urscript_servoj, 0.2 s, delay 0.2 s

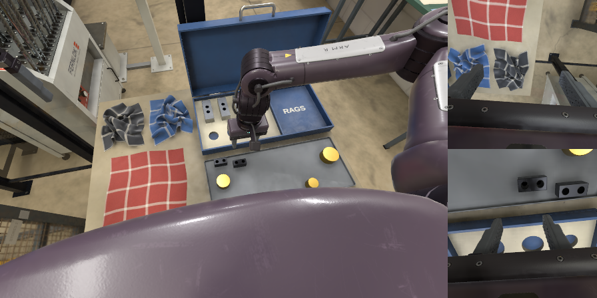R joints 92 40 -108 115 -74 -6 165, 398 -139 85, 1 0 -100, 1 100 0, 57. L joints -18 135 27 104 -79 41 127, 444 343 356, 0 0 -100, 0 100 0, 110. Torso joints 766. Base. Head -11 63. Camera 117 -12 636, 44 -9 -89, -20 -98 0
servoj([1.6122, 0.6909, -1.8886, 2.0050, -1.2904, -0.1006, 2.8817]) # right
rq_move(122) # right
servoj([-0.3147, 2.3611, 0.4707, 1.8203, -1.3802, 0.7225, 2.2108]) # left
rq_move(0) # left
set_torso([0.766])
set_base([0.000, 0.000, 0.0000])
set_head([-0.1994, 1.1006])

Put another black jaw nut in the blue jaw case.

servoj([1.5431, 0.6282, -1.9481, 2.0726, -1.2309, -0.2057, 3.0050]) # right
servoj([-0.3176, 2.3622, 0.4713, 1.8190, -1.3785, 0.7221, 2.2116]) # left
set_base([0.000, 0.000, 0.0003])
set_head([-0.1982, 1.0994])
